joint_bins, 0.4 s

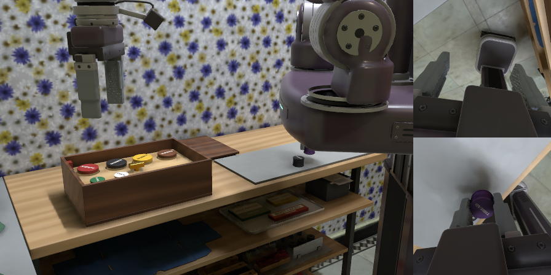R joints 94 15 79 80 -1 5 2, 40 -445 66, 0 0 -100, -100 9 0, 34. L joints 4 25 -2 111 0 46 -4, 440 215 339, 0 0 -100, 0 -100 0, 94. Torso joints 788. Camera 177 853 484, 14 -95 -29, -99 -14 -1

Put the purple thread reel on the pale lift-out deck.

52 95 115 172 137 129 146 58 128 128 128 128 128 128 128 255 128
